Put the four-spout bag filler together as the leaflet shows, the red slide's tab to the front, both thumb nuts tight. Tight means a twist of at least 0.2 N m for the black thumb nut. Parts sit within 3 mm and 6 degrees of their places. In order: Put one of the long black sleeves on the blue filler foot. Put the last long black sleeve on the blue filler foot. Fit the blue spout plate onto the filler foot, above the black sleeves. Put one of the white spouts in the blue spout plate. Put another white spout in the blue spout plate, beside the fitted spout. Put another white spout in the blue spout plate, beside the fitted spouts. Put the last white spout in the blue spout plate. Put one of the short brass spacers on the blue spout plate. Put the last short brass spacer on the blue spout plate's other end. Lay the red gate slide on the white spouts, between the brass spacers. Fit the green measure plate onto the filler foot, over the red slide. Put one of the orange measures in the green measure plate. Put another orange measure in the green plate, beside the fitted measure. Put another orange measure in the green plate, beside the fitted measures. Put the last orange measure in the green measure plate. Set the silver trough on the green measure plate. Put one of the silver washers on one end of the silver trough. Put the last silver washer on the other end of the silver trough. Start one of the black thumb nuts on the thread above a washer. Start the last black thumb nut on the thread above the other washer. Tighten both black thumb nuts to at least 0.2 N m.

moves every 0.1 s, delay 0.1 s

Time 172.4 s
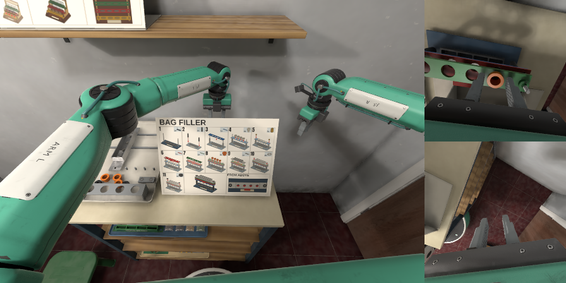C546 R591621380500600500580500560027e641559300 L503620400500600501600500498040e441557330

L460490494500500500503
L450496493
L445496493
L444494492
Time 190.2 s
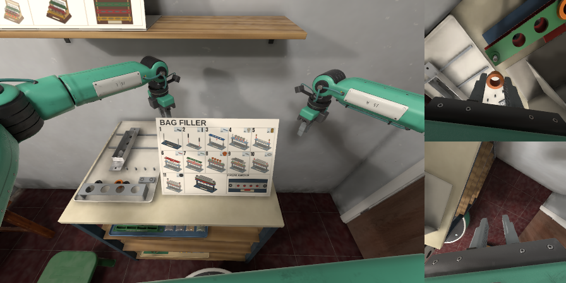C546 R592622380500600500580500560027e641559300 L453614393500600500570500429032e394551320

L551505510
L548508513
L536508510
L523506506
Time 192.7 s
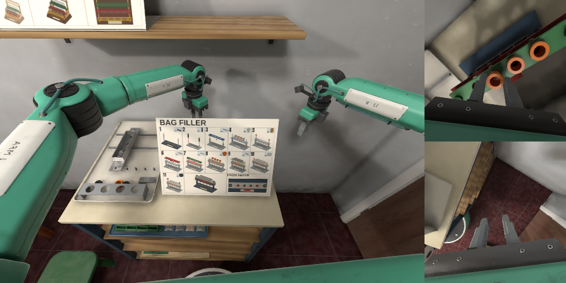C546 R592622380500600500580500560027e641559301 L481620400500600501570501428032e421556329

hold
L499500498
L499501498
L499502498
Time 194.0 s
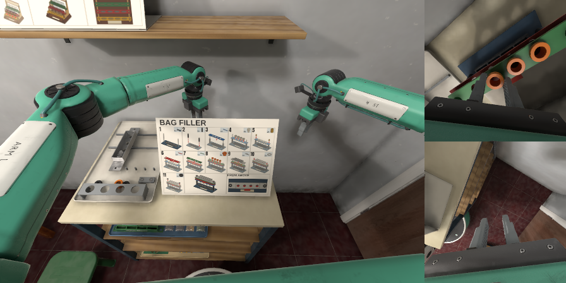C546 R592622380500600500580500560027e641559301 L481621400500600501570501428032e421556329

L499505498
hold
hold
hold
L499500499500500500510
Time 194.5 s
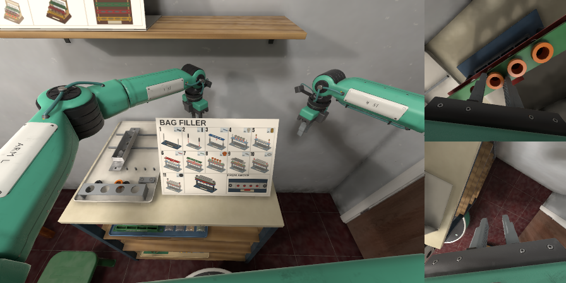C546 R592622380500600500580500560027e641559301 L481623400500600501570501428032e421558329

L499500499500500500508
hold
hold
L498493499
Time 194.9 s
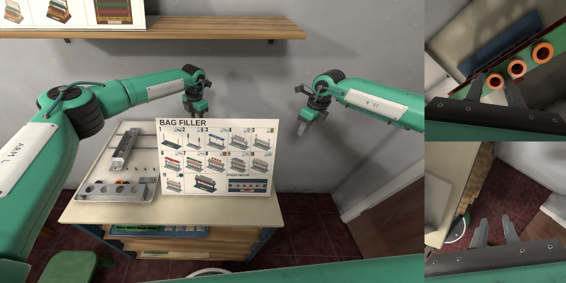C546 R592622380500600500580500560027e641559301 L481623400500600501570501428040e421558329

L497482499
L488475499500498500500
L475475499500495500500
L461482499500493500503
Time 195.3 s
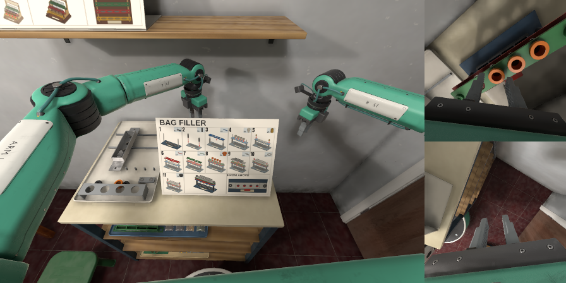C546 R592622380500600500580500560027e641559300 L479618400500600501570501429040e419555328

L450490498500491500500
L449499494500490499500
L454505490500490499500
L457510485500490500500
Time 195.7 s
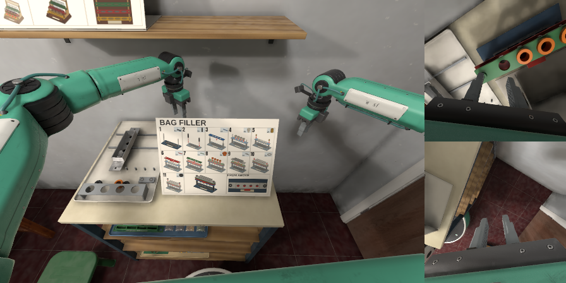C546 R592622380500600500580500560027e641559301 L461613399500600501579500438043e404552324

L456514480499489501500
L455517475499489500500
L456518470500488500500e459505477
L459518466500488500500e460502474
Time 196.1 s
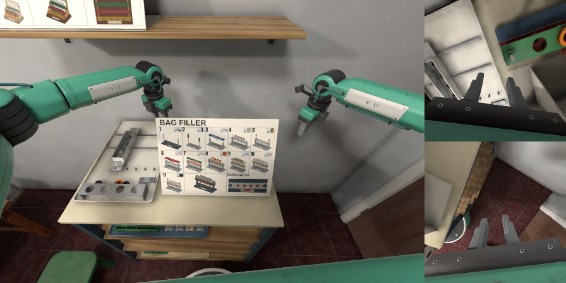C546 R592622380500600500580500560027e641559300 L442619392500600500587500451043e387554317

L462518463500488500500
L465518460499488500500
L468518458499488500500
L471518456500488500500
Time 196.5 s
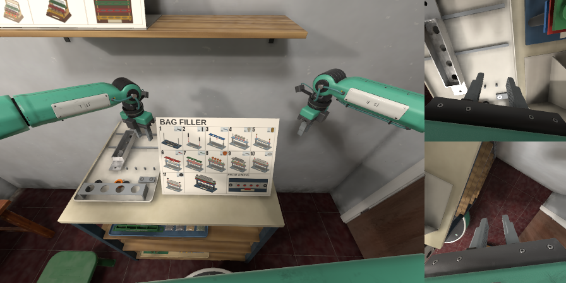C546 R592621380500600500580500560027e641559301 L426627377500600501595500468043e370555304

L472517455500488500500
L473517454499489500500
L475517453499489499500
L477517455500489499500
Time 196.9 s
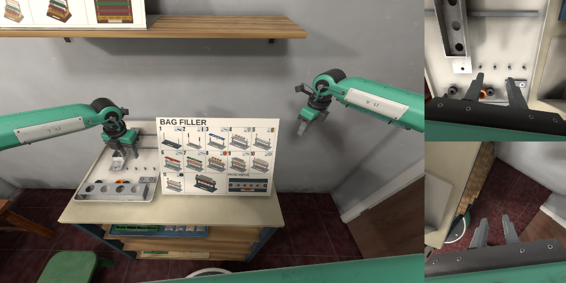C546 R592621380500600500580500560027e641559301 L415635358500600501599500485043e356557289

L479517459500490500500e481504468
L485518469499493500500e488504478
L492518482499496500500e495506490
L497514492e500504500
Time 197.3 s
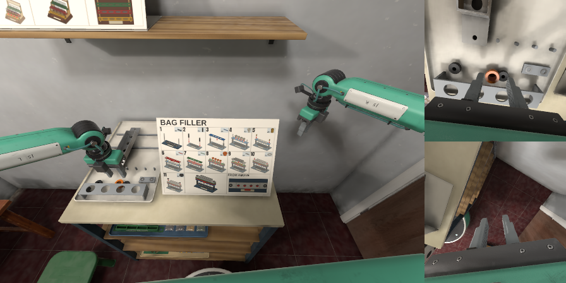C546 R592622380500600500580500560027e641559301 L406643342501600501600500499043e347561275

L499507498e501503502
Le501502502
hold
hold
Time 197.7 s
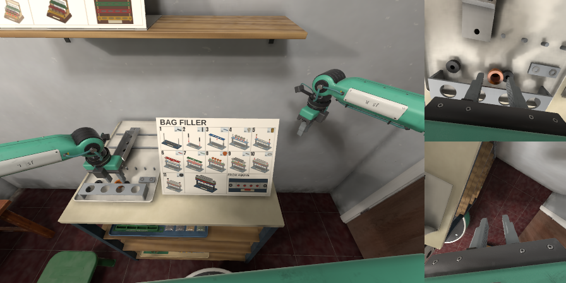C546 R592622380500600500580500560027e641559301 L405647340500600500600500500043e347562274

hold
hold
L501499500
hold
L501499499
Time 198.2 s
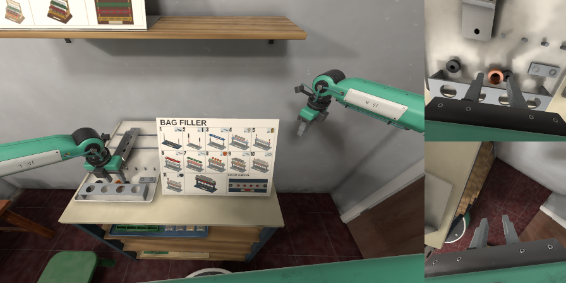C546 R592622380500600500580500560027e641559301 L406647340500600500600500500043e347562274

hold
hold
L500505499
L500510499
L500511498
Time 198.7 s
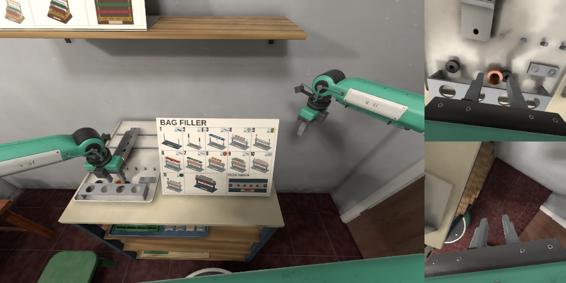C546 R592622380500600500580500560027e641559301 L406648340500600500600500500043e347562275

L500508499
L500504499
hold
hold
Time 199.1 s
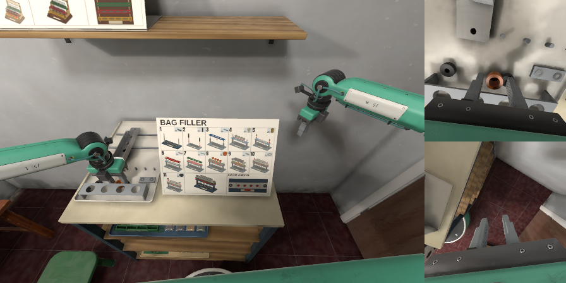C546 R592622380500600500580500560027e641559301 L406651340500600500600500500043e348563276

L499499499501500500460
L499499499501500500460
L500499499500500500460
L500499499500500500490
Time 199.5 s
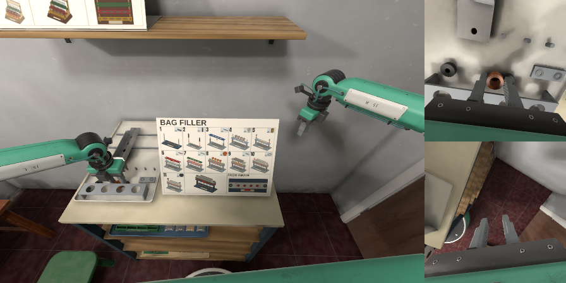C546 R592622380500600500580500560027e641559301 L406651340500600501600500500032e347563275

L500499499500500500490
L500499499500500500490
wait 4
L500496499
L500492500
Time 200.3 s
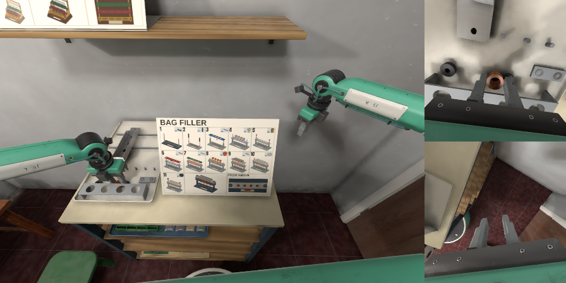C546 R592622380500600500580500560027e641559301 L406651340500600500600500500032e347563275

L500493503
L500497506
L500500505
L500498502
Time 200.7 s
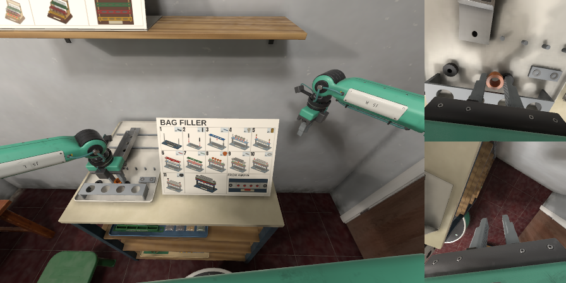C546 R592622380500600500580500560027e641559301 L406649342500600500600500500032e348563276

L500488500
L499476504
L497470517500503500500e504487509
L496469532500505500500
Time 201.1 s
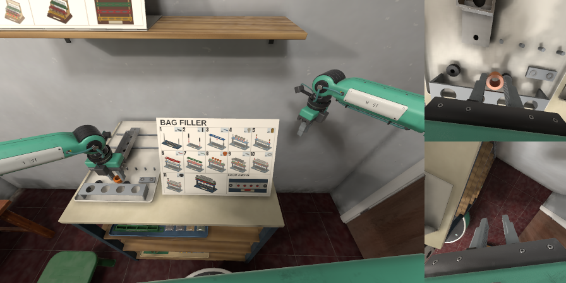C546 R592622380500600500580500560027e641559301 L406645343500600501600500500032e348561276

L497475544500507501500
L499482551500509501500
L505485552501511500500
L512485550501511500500
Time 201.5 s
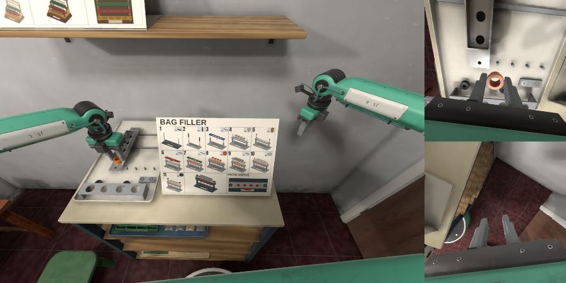C546 R592621380500600500580500560027e641559301 L404634360500600500599500490032e353557286

L523483545501512500500
L532482539501513500500e536495539
L541481531501514501500e536492534
L546481524501514501500e537492532
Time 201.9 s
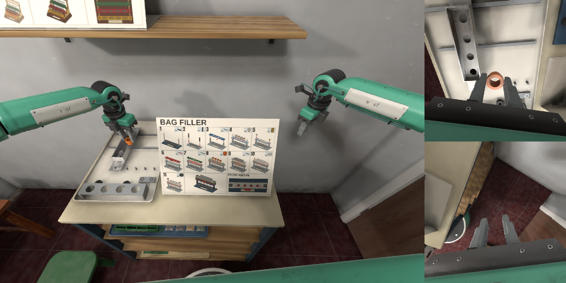C546 R592622380500600500580500560027e641559301 L413628380501600500596499472032e366556301

L549482517500513500500
L551481514500512499500
L551484510501512500500
L552483510501512500500
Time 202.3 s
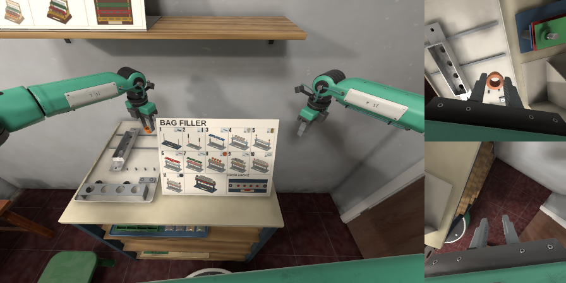C546 R592622380500600500580500560027e641559301 L433620389500600500589500454032e380553313

L552484510500512500500
L551486511500512499500
L548493515501512499500
L542502517501512500500
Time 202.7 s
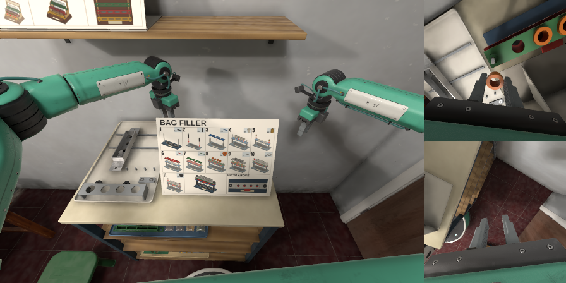C546 R592622380500600500580500560027e641559301 L455614394500600500579500439032e397551321

L530509514500509500500
L517510510500506500500
L506506504
L501501500
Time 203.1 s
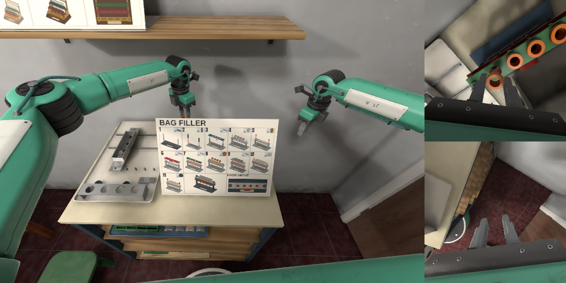C546 R592622380500600500580500560027e641559300 L469617400500600500570500429032e411554327

hold
hold
hold
hold
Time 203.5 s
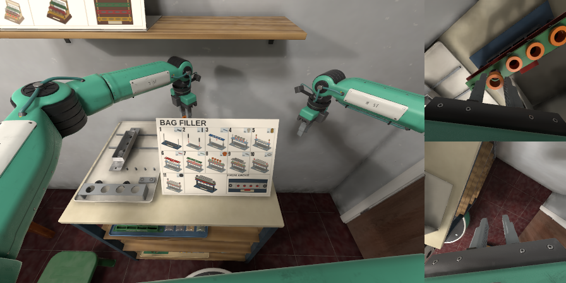C546 R592622380500600500580500560027e641559301 L470617401500600500570500428032e412554327

L498499498
hold
hold
hold
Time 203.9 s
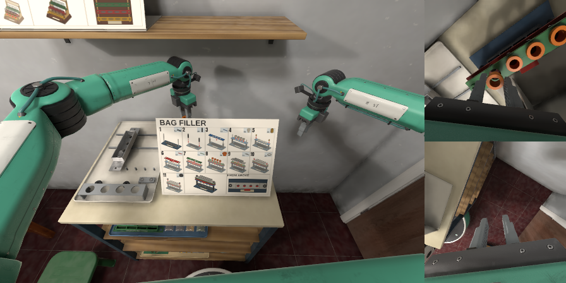C546 R592622380500600500580500560027e641559301 L470617401500600500570500428032e412554327

L499503499
L499507498
L499509498
L499507499
L499503499
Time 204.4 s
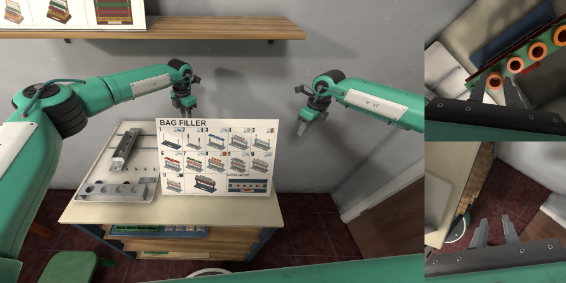C546 R592622380500600500580500560027e641559300 L469620400500600500570500428032e412556327

hold
hold
hold
L499502499
L499504499
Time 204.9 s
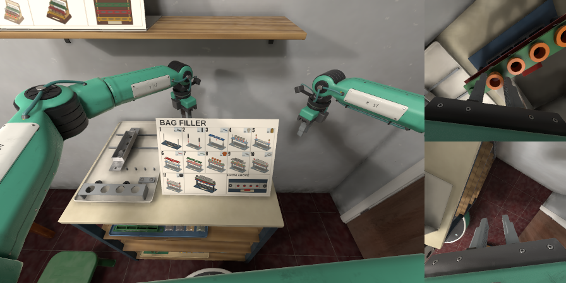C546 R592622380500600500580500560027e641559301 L469621401500600500570500428032e412556327

L499505498
L499504498
hold
hold
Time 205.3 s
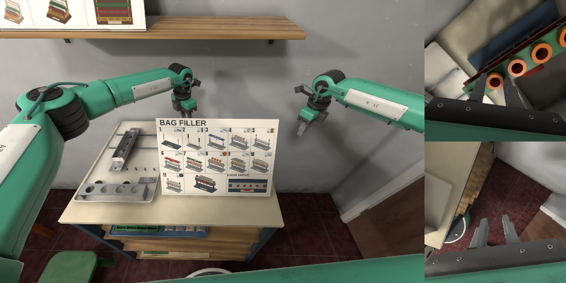C546 R592622380500600500580500560027e641559300 L469623400500600500570500428032e412557327

hold
L499500499500500500510
L499500499500500500508
hold
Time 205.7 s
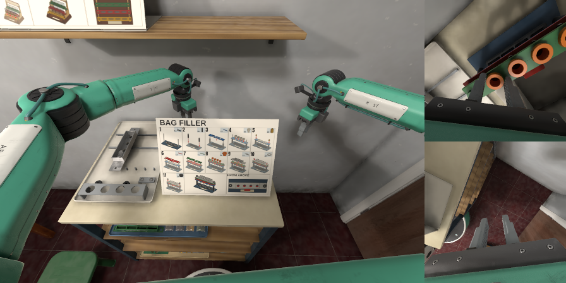C546 R592622380500600500580500560027e641559301 L469623401500600500570500428042e412558327

hold
L499493498
L499483498
L496476498501499500500
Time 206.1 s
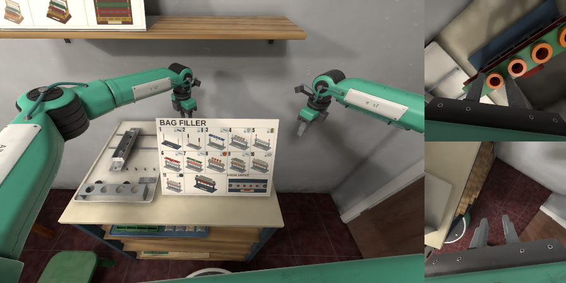C546 R592622380500600500580500560027e641559300 L469622400500600500570500428040e412557327

L490475498501497500500
L478481496500494499520
L464490494500490499500
L452500493500486500500e468497489
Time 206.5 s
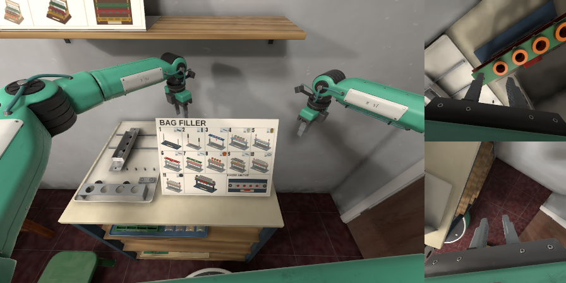C546 R592622380500600500580500560027e641559301 L463613400500600501574500433054e407553326

L449506492500485500500
L450511492499485500500
L451517492499485500500
L452522492500486500500
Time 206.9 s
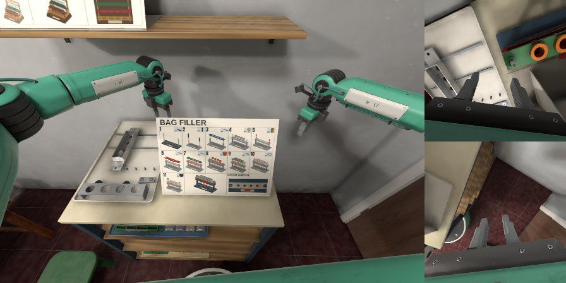C546 R592621380500600500580500560027e641559301 L443616397500600500587500451060e393552320

L453524492500486500500
L452523492500486500500
L453523492500486500500
L453523492500486500500
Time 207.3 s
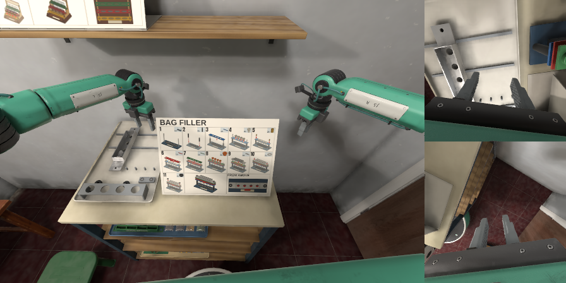C546 R592622380500600500580500560027e641559300 L423627394500600500595500470060e381556313

L453523493500486500500
L453523493500486500500
L456522493500487500500e488509490
L464519493500489501500
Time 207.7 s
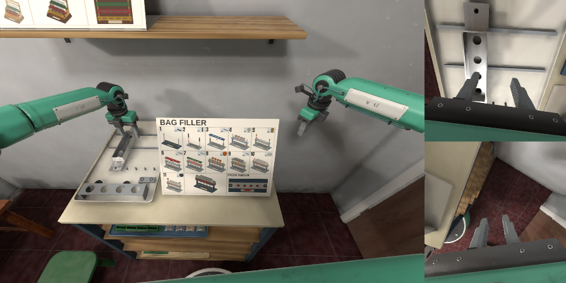C546 R592622380500600500580500560027e641559301 L403637391501600500600499490060e372561306

L476514495501492501500
L487508497
L495503499500499500500
L499500499
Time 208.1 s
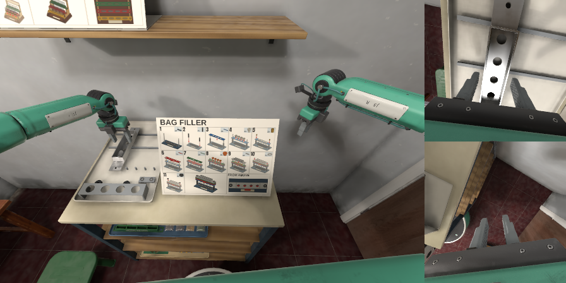C546 R592621380500600500580500560027e641559301 L394642390500600501600500499060e368563303

hold
hold
L500503499
L500509500
L501513500
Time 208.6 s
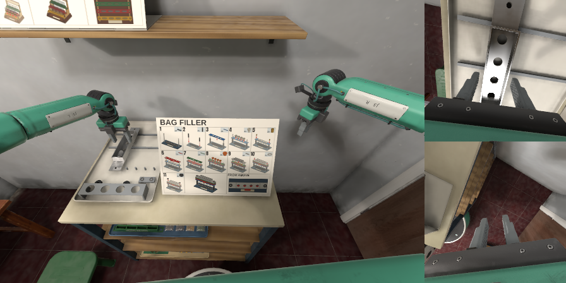C546 R592621380500600500580500560027e641559301 L394643390500600500600500500060e369564303

L501514499
L500511499
L500507498
L500503499
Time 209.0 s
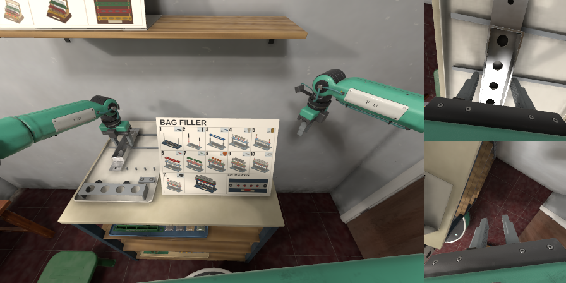C546 R592622380500600500580500560027e641559301 L394649390500600500600500500060e370567304

hold
L500499499
hold
L500499499500500500460
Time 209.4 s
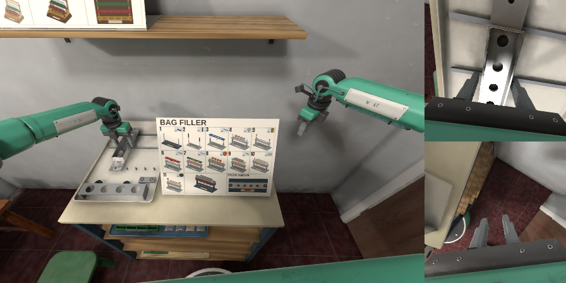C546 R592621380500600500580500560027e641559301 L394650390500600500600500499060e370567304

L500499499500500500460
L500499499500500500460
L500499499500500500490
L500499499500500500490
L500499498500500499490
hold
L500499499500500500500
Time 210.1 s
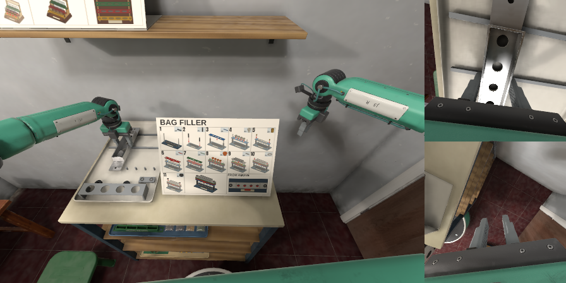C546 R592621380500600500580500560027e641559301 L394650390500600500600500500050e370567304

L500499499
hold
hold
L501488500500499500500
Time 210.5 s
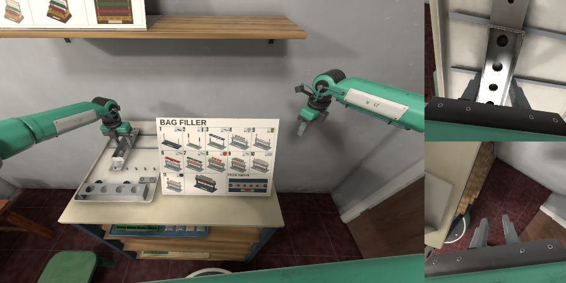C546 R592621380500600500580500560027e641559301 L394650390500600500600500500050e370567304

L504477503500496500500
L512469511500488500500
L521468518500480500500
L529466523500473500500
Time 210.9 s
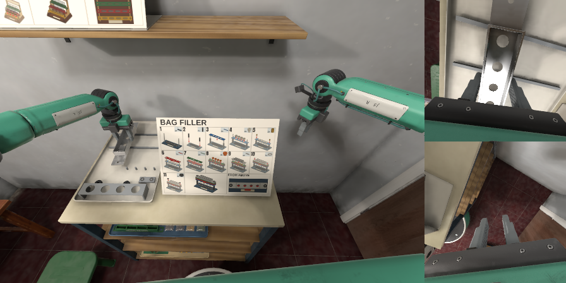C546 R592621380500600500580500560027e642559301 L398641394500600500599500512050e371564305

L534466522500470500500
L536464518501468500500
L535463512501468501500
L536462507501468500500e523481514
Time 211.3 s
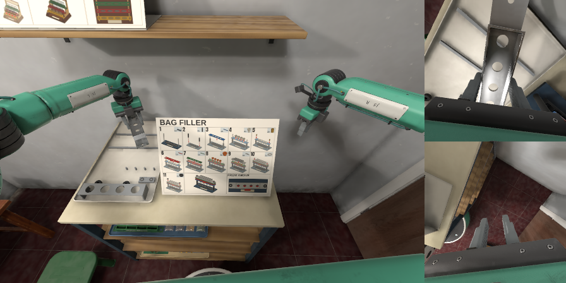C546 R592622380500600500580500560027e641559300 L412627402500600500584500554050e381559313

L537463503500468500500e522482511
L537467499500468500500e521484511
L537473496500468500500e519486509
L538483494500468499500e518489508
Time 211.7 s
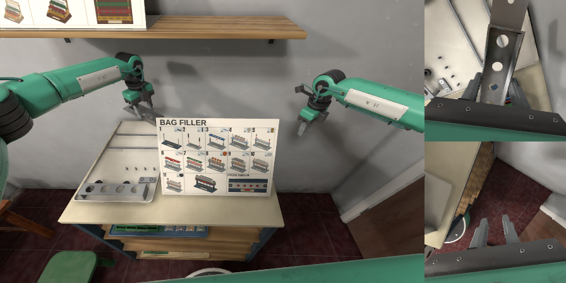C546 R592622380500600500580500560027e641559300 L428613404500600501550500586050e389551318

L540492490500469499500
L544497487500473500500
L549497486500479500500
L552498486500487500500
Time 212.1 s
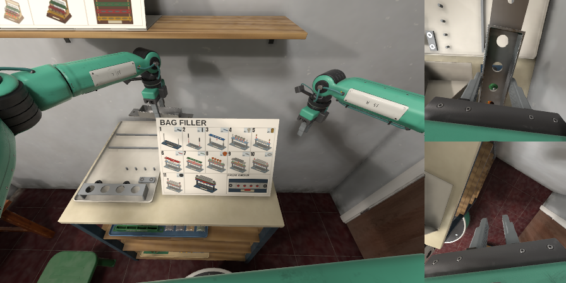C546 R592622380500600500580500560027e641559300 L446610400500600501510499599050e395547320

L553498487500494499500
L553498491
L552498496
L549498503
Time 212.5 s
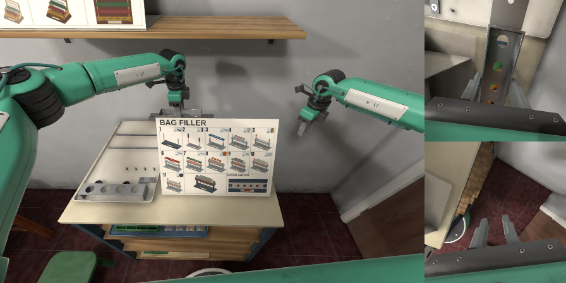C546 R592622380500600500580500560027e641559300 L468610396500600500502499600050e406546324

L545498507
L533499507
L519500505
L506500502
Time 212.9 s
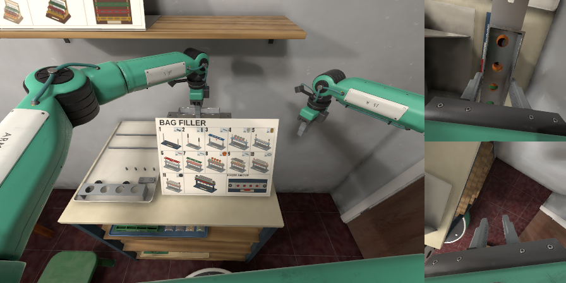C546 R592622380500600500580500560027e640559300 L485610399500600500502500600050e422547328

L501499500
L499498499
hold
hold
